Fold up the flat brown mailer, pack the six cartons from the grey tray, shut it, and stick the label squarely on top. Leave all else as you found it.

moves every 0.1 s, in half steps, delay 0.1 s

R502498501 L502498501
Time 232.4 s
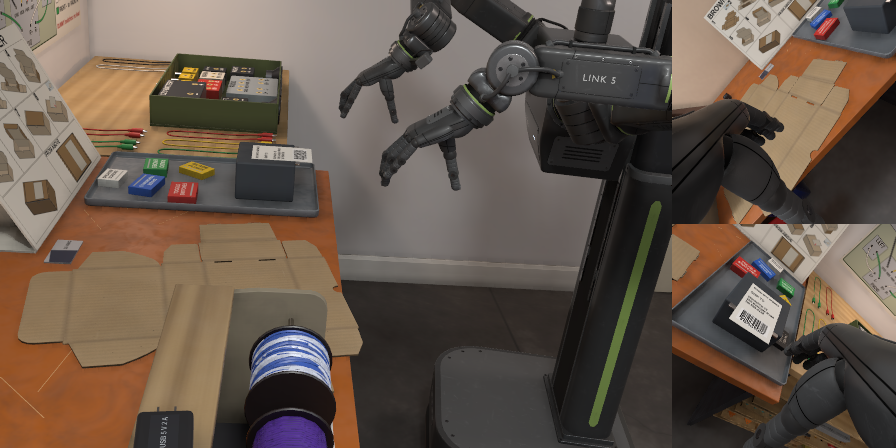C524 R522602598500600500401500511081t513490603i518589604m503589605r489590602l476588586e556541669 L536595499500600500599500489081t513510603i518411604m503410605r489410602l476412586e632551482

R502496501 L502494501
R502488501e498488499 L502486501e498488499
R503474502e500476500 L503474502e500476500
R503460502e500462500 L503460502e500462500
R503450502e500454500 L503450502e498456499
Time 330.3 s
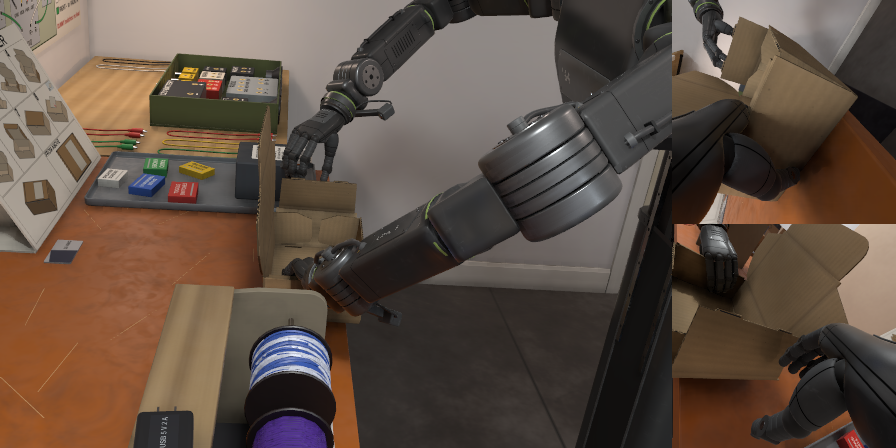C524 R497616546486597478444474421056t513505605i517573606m504574605r490575602l477576591e560544621 L497638473462589524501527404005t511469603i517452604m503451605r489449602l477445592e549554400

hold
hold
hold
R504514479492494505500
R507528459485486509500
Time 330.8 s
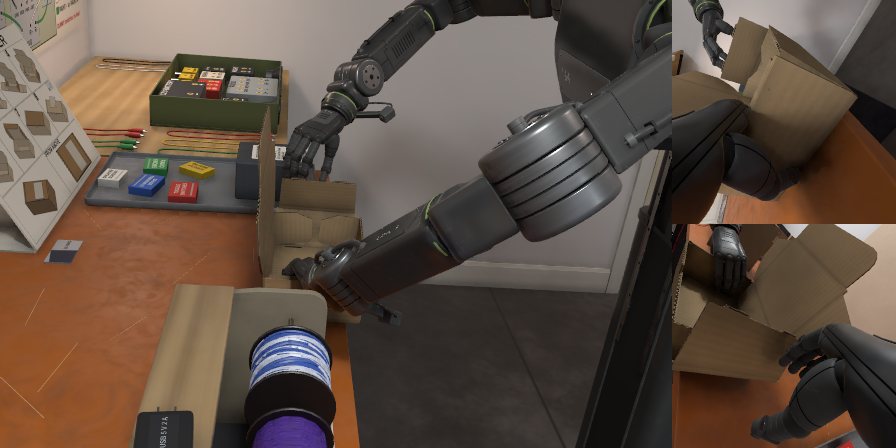C524 R497616546485596478446474420057t513505605i517573606m504574605r490575602l477576591e561544621 L497638473462589524501527404005t511469603i517452604m503451605r489449602l477445592e549554400

R510538444480482513500
R509538442479480515500
R508530443480476516500
R506522447483472515500
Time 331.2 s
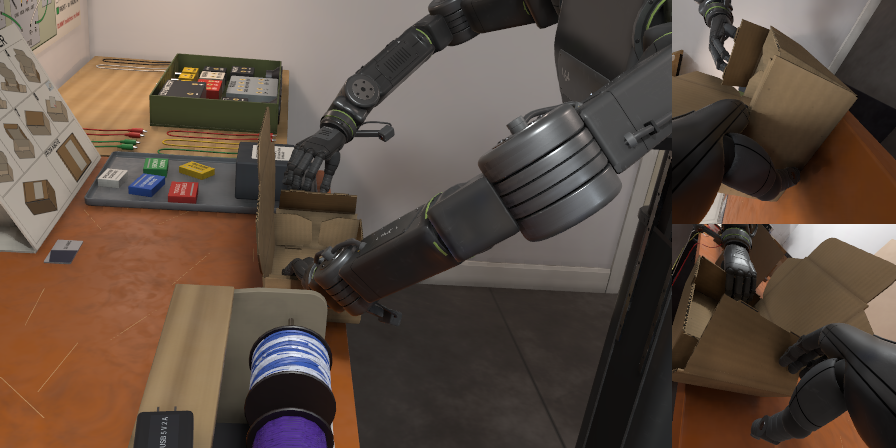C524 R498621537482593467456462418057t513505605i517574606m504574605r490575602l477576591e562557618 L497638473462589524501527404005t511469603i517452604m503451605r489448602l477445592e549554400

R505514448485468516500i501500500
R501510451487466516500i501500499
R500504457494466517500
R496500462501470517500
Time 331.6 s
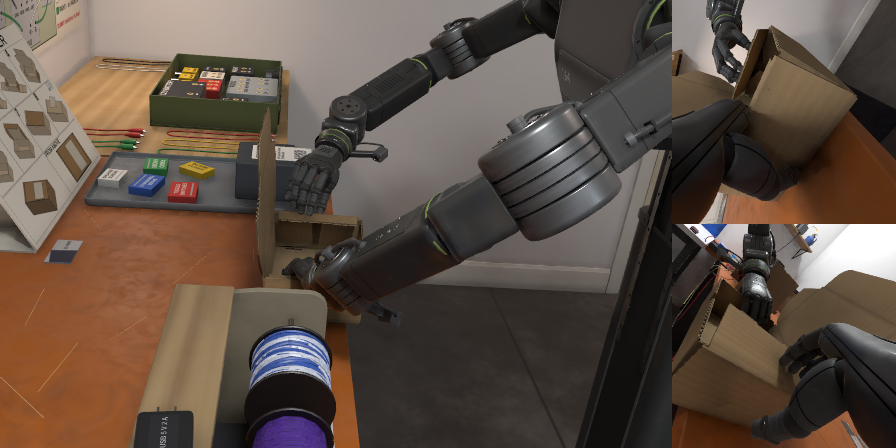C524 R498624526482586453479450416057t513505605i518574605m504574605r490575602l477576591e562572609 L497638473462589524501527404005t511469603i517453604m503451605r489448602l477445592e549554400

R495502471515478514500
R497506479528486511500e453468491
R497508486539492509500
R495510492543494507500i500500501
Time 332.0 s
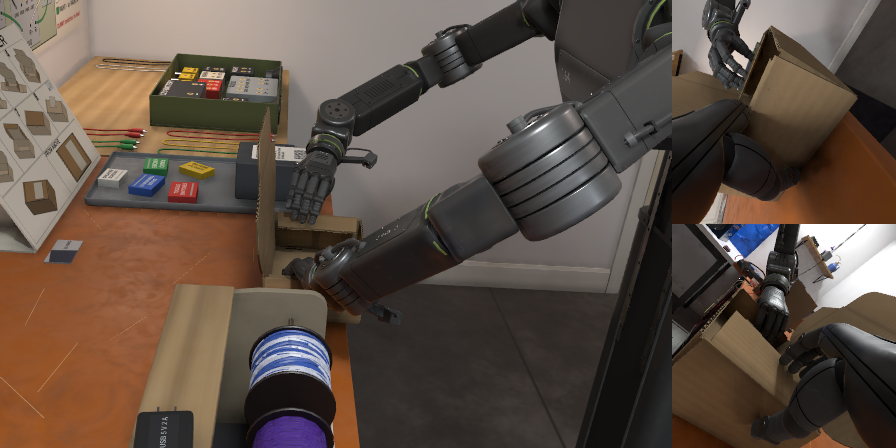C524 R498625521480589459494458410057t513505605i518574605m504574605r490575602l477576591e555569607 L497638473462589524501527404005t511469603i517453604m503451605r489448602l477445592e549554400

R496506495530496505500
R498502499517498504500
hold
hold
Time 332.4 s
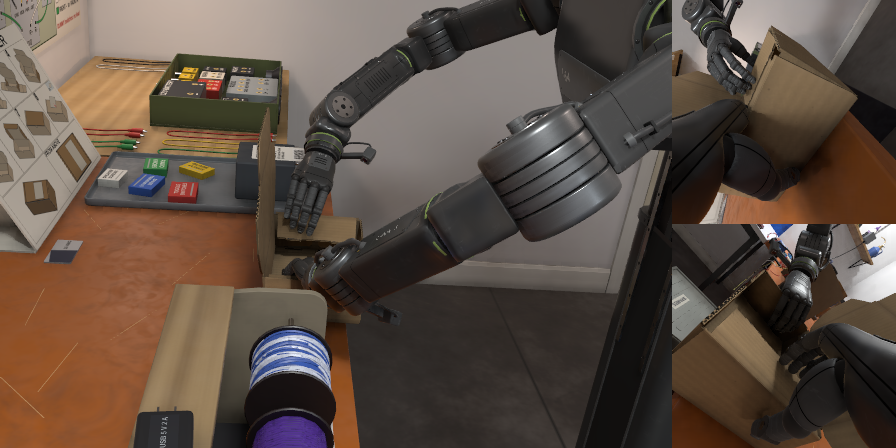C524 R497627521478594474497473404057t513505605i518575606m504574605r490575602l477576591e551564606 L497638473462589524501527404005t511469603i517453604m503451605r489448602l477445592e549554400

hold
R500514500516498501500i500498500m500497500r500498500l500497500
R501526503533496505500t500506500i500493500m500495500r500492500l500495500
R498534503537496505500t500509500i500489500m500495500r500496500l500495500
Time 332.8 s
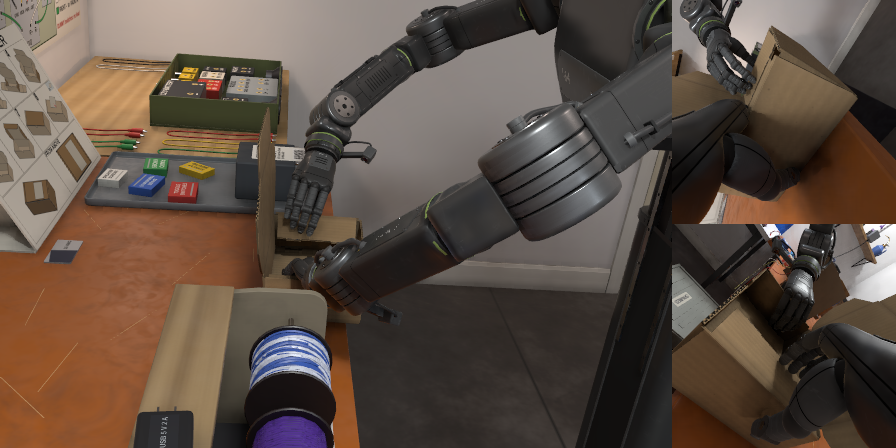C524 R497627522478595477498476403057t513505605i518575606m504574605r490574602l477575592e550563606 L497638473462589524501526404005t511469603i517453604m503451605r489448602l477445592e549554400

R498534503533496505500t500502500i500501500m499500500r500496500l500497500
R499534502524496504500t500502500i500499500m500500499
R499532502516496501500
R502522501t500505499i500494500m500495500r500496500l500496500
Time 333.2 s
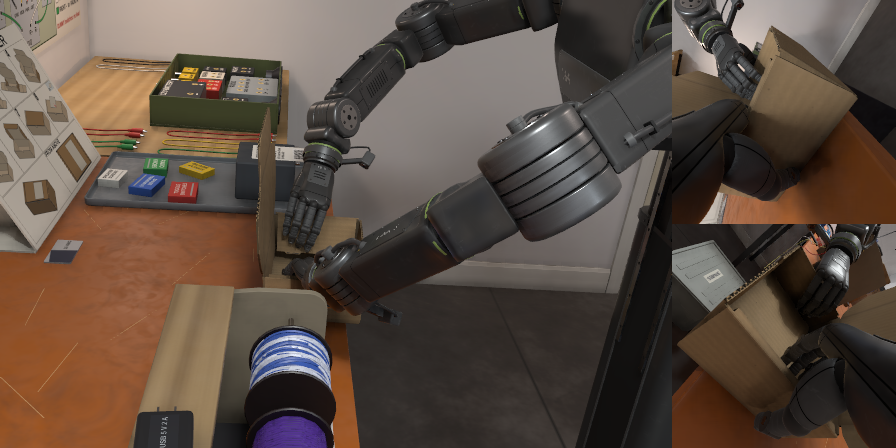C524 R496634523476597495501496400049t513510605i518573606m503571605r490568602l477570592e544560602 L497638473462589524501526404005t511469603i517453604m503451605r489448602l477445592e548554400

hold
R503502499502500501500t500505499i500493499m500495500r500495500l500496500
Rt500506499i500492499m500495499r500495500l500496500
Rt500507499i500492499m500494499r500495500l500495500
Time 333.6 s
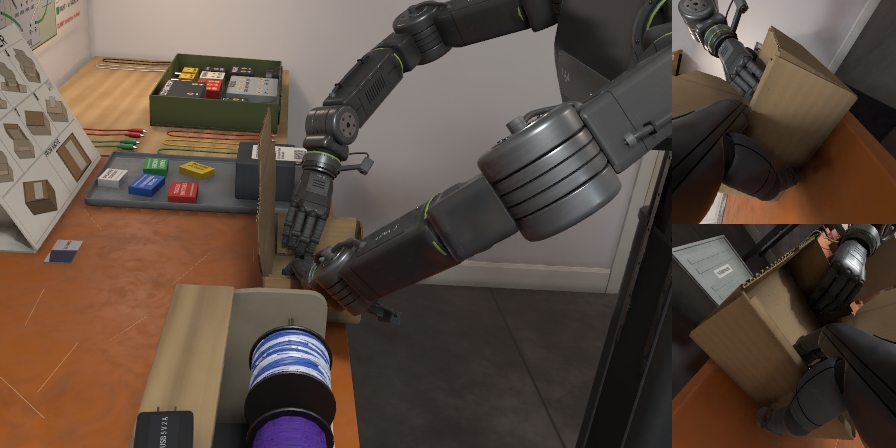C524 R496637523476597499502499400040t513515604i518568605m503567605r490564602l477566592e543561600 L497638473462589524501526404005t511469603i517453604m503451605r489448602l477445592e549554400

Rt500508499i500492500m500494500r500496500l500496500 Lt502481492m500505498r500504498l499502500
Rt500496501i500499501m500501501r500504500l500504500
Rt500494501
Rt500494501i500502500m500504501
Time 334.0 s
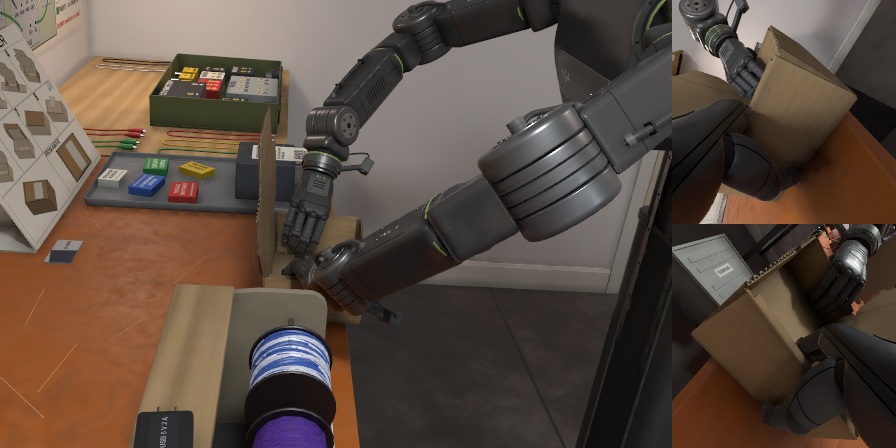C524 R496637523475597499502500400032t513518604i518563605m503562605r490560603l477562592e543561600 L497638473462589524501527404005t511469603i517453604m503451605r489449602l476445592e549554400

Rt500502500i500498499m500497500r500495500l500497500
R501498503498500499500t500506500i500499500m500495500l500495500
R501498506496500499500t500507500m500494500r500494500
R499496509t500505500m500500499r500494500l500495500
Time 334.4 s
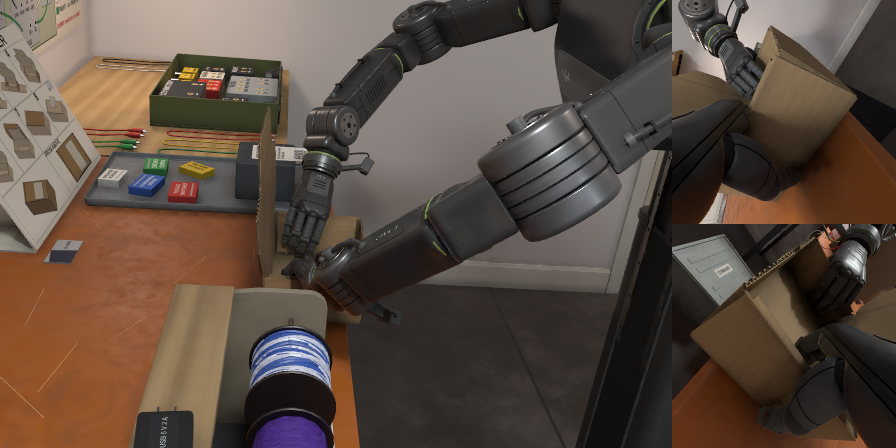C524 R496636523476597499502499400035t513516605i518565605m503563606r490560603l477563592e543561600 L497638473462589524501527404005t511469603i517452604m503451605r489449602l476445592e549554400

R499496509494500501500t500502500r500499499l500495500
R501496510494500501500t501513496i500491498m500495498r500496499l500497500
R501496510494500501500t503527490i499483496m500489498r500494498
R501494510494500498500t504535483i499478494m501487497
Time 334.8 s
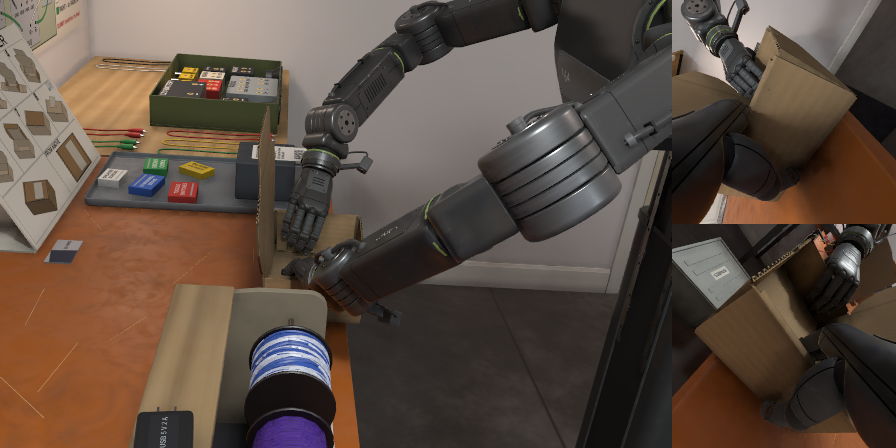C524 R496636524475597496502496400027t513522604i518563605m503562605r490559603l477558592e545561602 L497638473462589525501527404005t511469603i517452604m503451605r489449602l476445592e549554400

R500494507494500498500t504531484i499481494r500493498
R501496506t504530485i500481494m501488496r500493498l500497500 Lr501503499l500502500
Ri500483495m500489497r500494498l500496500 L502502501
Rt503525487r500497500l500495500
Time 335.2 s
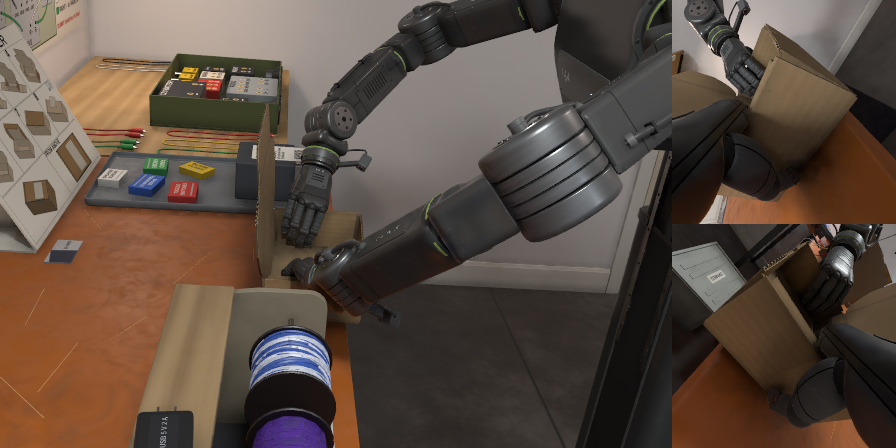C524 R496635526476597492502493400004t513534601i517550603m504552603r490553601l477557592e546562603 L497638473462589525501527404005t511469603i517453604m503451605r489449601l476446592e549554400

Rt503526486i499487496m500492498l500496500
Rt503528485i499486495m500491497l500496500
R502500497499500502500t503525487i499488495r500497499l500498499 Lr500502499l500503500
R502504497493502507500t502518492i500492497m500494498r500498499l501498499
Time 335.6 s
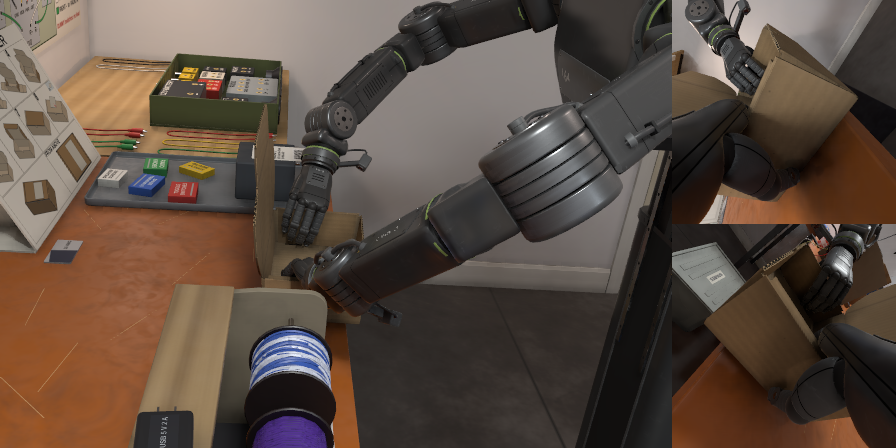C524 R496635526476597492502493400004t513534602i517550604m504550604r489552602l477552592e546562603 L497638473462589525501527404005t511469603i517453604m503451605r490449602l476446592e549554400

R501508498486504515500t501513495i500495499m500496499r500499500
R501510498481504518500t500510497i500498500m500497499l501500500
R501512498478504519500t500508498i500499500 Ll501504499
R500512500478504519500t500506498i500501500m500498499
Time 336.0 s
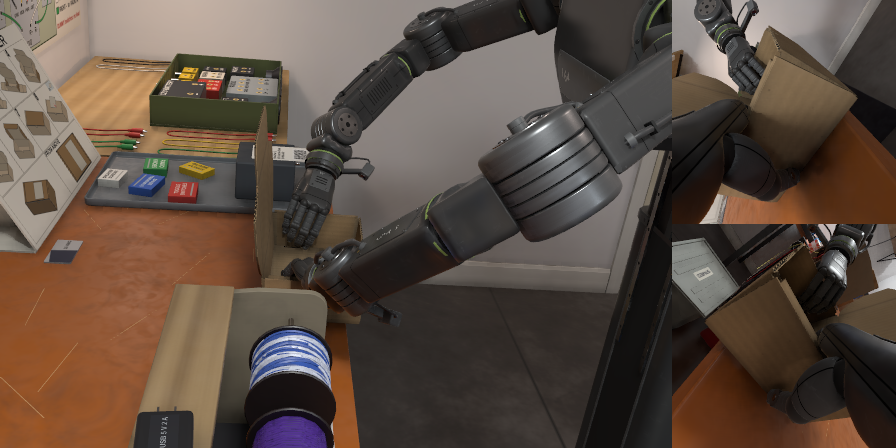C524 R495637526467593483502483401006t513531603i517550604m503550605r489552602l477554592e551566605 L497638473462589524501527404005t511469603i517453604m503451605r489449601l476447593e549554400

R500514500477504521500t500506498
R502514501477506521500t500505498i500502500l499499500
R502514501478506519500t501504499i500500499m500499499
R501514503486504515500t501504499i500499500r500499500
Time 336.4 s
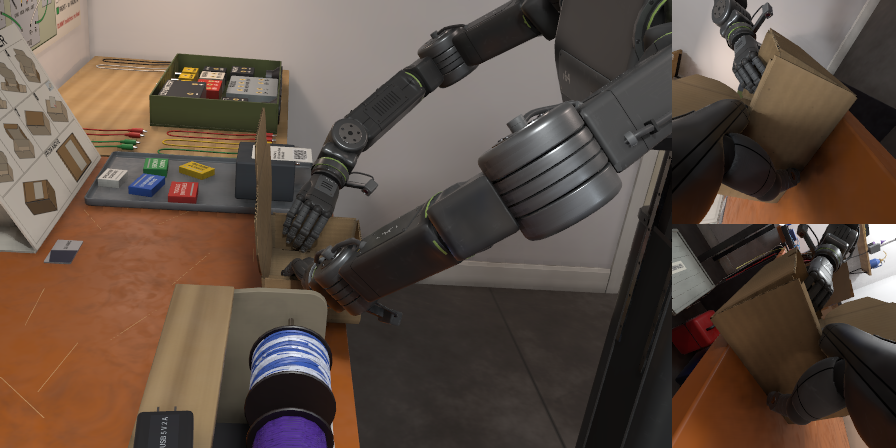C524 R495638525457586472502470405008t512530603i518551604m503550604r489552602l477556592e560574606 L497638473462589524501526404005t511470603i517453604m503451605r489449601l476447592e548553400

Rt502506499i500499500l500498499
hold
Rt501505499
Rm500499500l500499500 Lr500501500l501503499
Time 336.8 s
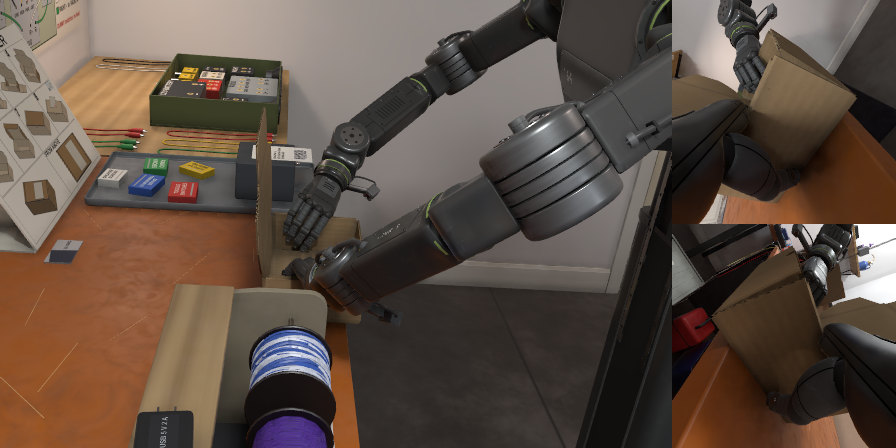C524 R495638525455585472501469405008t512530603i518551604m503551604r489553603l477557592e561575605 L497638473462589524501526404005t511469603i517453604m503451605r489449601l476447592e548553401

Rt501506498
R501506498499498504500t502512496i500496499m500497499r501497499 L502494501500500500500t502482493i500507497m501503499
R502496494504496501500t502514495i500495498 L503486499497500498500t502483493l501502500
R504486486515494495500e451450502 L507478497486498496500
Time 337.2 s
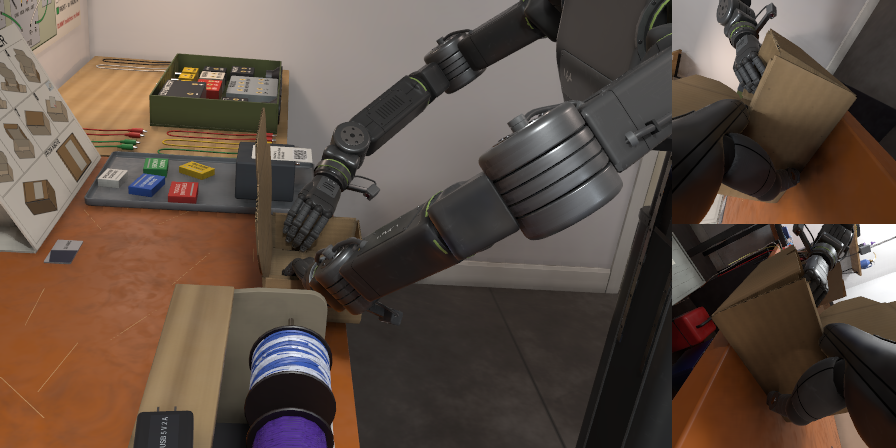C524 R495638525456586473501471404006t513531603i518549604m503551605r490553603l477558592e559574606 L497637473463590523501525403005t511469603i517453604m504451605r489449602l476446592e548552400

R510478478526492493500t501514495m500496499e418414494 L510472492478498493500t501487495i500505498m500502499
R512472474534492489500e402392482 L515470491471496490500t501485495i500506498m500503499
R513472477536492488500l500499500e416406471 L517472489468496491500t501484494
R508480488527496491500t501515494e447442475 L512480493476498494500m500501500l500502499
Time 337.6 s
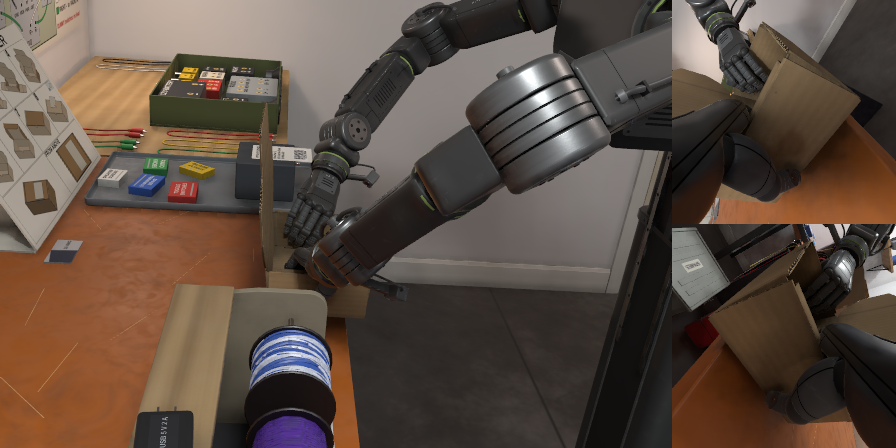C524 R496635523462591485504485401006t513531603i518548603m503549604r490551602l477557592e549562605 L499633471466594510504512401005t511470604i518453604m504452605r489450601l477448592e545543401

R504490493515498495500r500499500 L507490497i500505498
Rt501515494
Ri499496499 Lt501484494i500507498m500503499
Rr500498499
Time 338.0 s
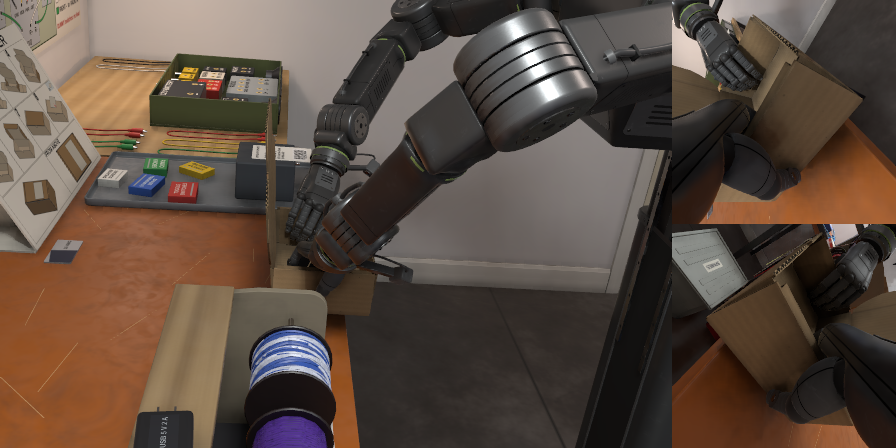C524 R496634522464593493505494400005t513531603i518549603m503549605r490550602l477556592e542555602 L500632470468595502505504400005t511470604i518452604m504451605r489450601l477450591e541535405

Rt500515494i500496499m501497499
R503498499 B507498500
B518496500
B530493500
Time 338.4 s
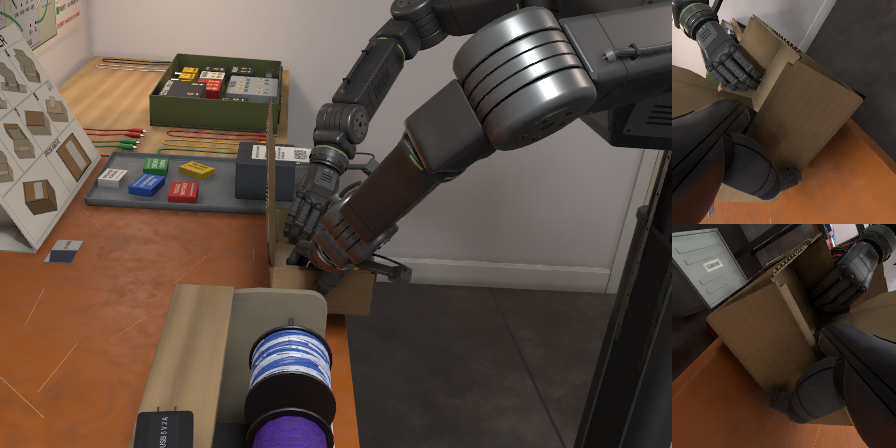C524 R494633522464593493505495400005t513531603i518549604m504549605r490550601l477556592e539555603 L497631470467595502505504400005t512470604i518453605m504452605r489450601l477450591e537535405

B539490500
B545489500
B548488500
B546489500
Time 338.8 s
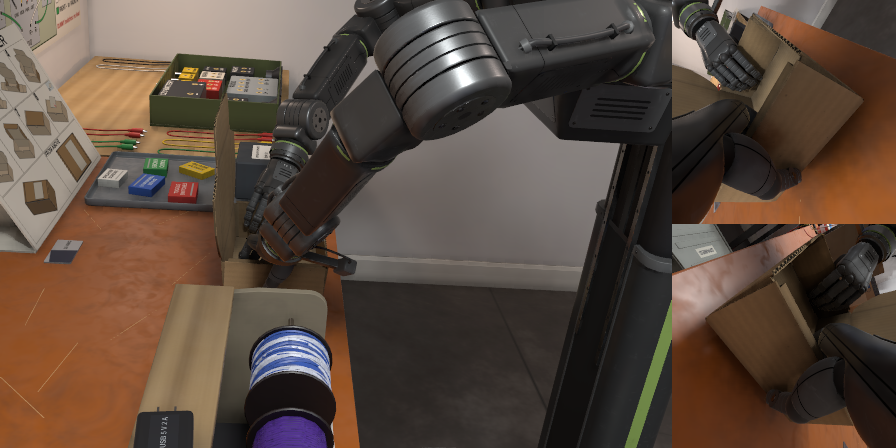C524 R477634526465593493505494400005t513531603i518549604m504549605r490550601l477556592e525555605 L480632473468595502505504400005t512470604i518453605m504452605r489450601l477450591e524535408

B540490500
B530493500
B519495500
hold
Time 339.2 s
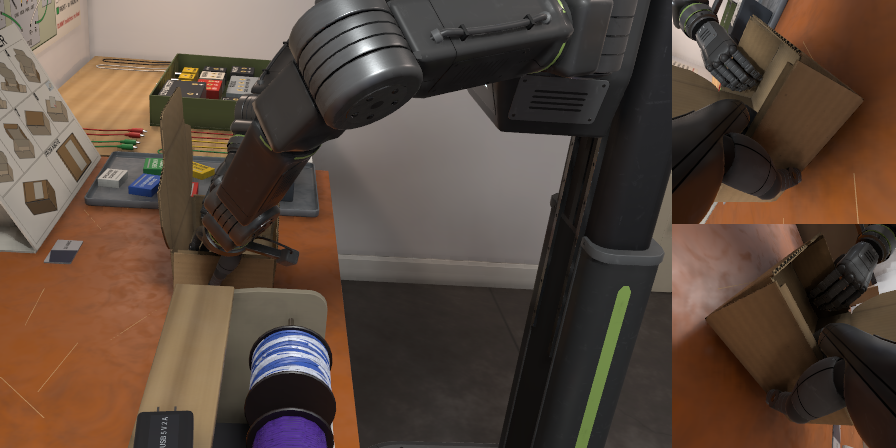C524 R461634529465593493505494400005t513532603i518549604m504549605r490550601l477556592e508555609 L464632476468595502505504400005t512470604i518453605m504452605r489450601l477450591e507535411

hold
hold
hold
hold
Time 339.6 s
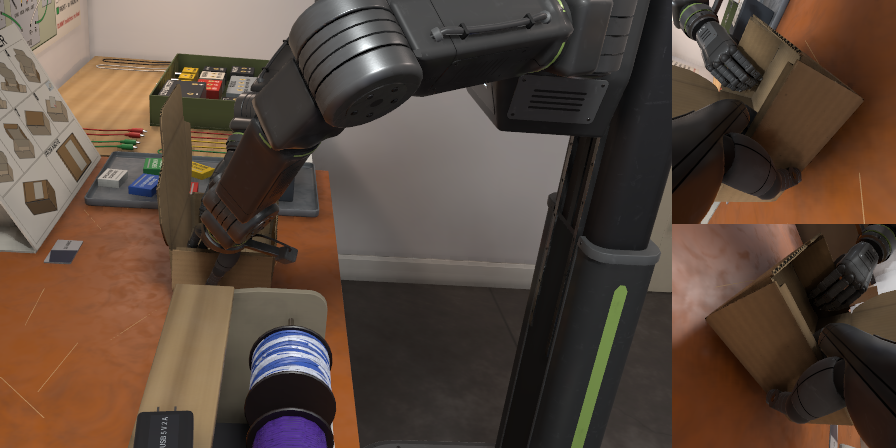C524 R461633529464593493505495400005t513532603i518549604m504549605r490550601l477556592e506555609 L465631476468595502505504400005t512470604i518452605m504452605r489450601l477450591e505535411

hold
hold
hold
hold
